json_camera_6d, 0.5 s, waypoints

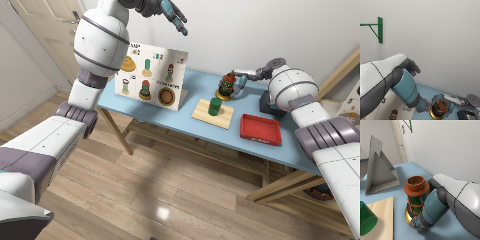R 283 -184 819, -57 69 45, -49 -73 48, 80, tips 22 8 153, 34 107 155, 8 109 155. L 12 -392 566, 76 39 52, 3 78 -63, 99, tips 21 2 153, 30 -118 155, 6 -118 154. Base. Camera 569, 0 -62 -78
{"right": {"position": [0.283, -0.184, 0.819], "rotation": [-0.659, -0.055, -0.750, -0.490, -0.725, 0.484], "gripper": 0.080, "thumb": [0.022, 0.008, 0.153], "index": [0.034, 0.107, 0.155], "middle": [0.008, 0.109, 0.155]}, "left": {"position": [0.012, -0.392, 0.566], "rotation": [0.645, -0.495, -0.583, 0.031, 0.778, -0.627], "gripper": 0.099, "thumb": [0.021, 0.002, 0.153], "index": [0.030, -0.118, 0.155], "middle": [0.006, -0.118, 0.154]}, "base": [0.000, 0.000, 0.000]}

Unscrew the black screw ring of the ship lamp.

{"right": {"position": [0.279, -0.182, 0.820], "rotation": [-0.633, -0.023, -0.773, -0.550, -0.690, 0.471], "gripper": 0.064, "thumb": [0.023, 0.032, 0.152], "index": [0.032, 0.097, 0.154], "middle": [0.010, 0.096, 0.153]}, "left": {"position": [0.011, -0.392, 0.566], "rotation": [0.643, -0.495, -0.584, 0.030, 0.778, -0.627], "gripper": 0.099, "thumb": [0.022, 0.002, 0.153], "index": [0.030, -0.118, 0.155], "middle": [0.006, -0.117, 0.154]}, "base": [0.000, 0.000, 0.000]}
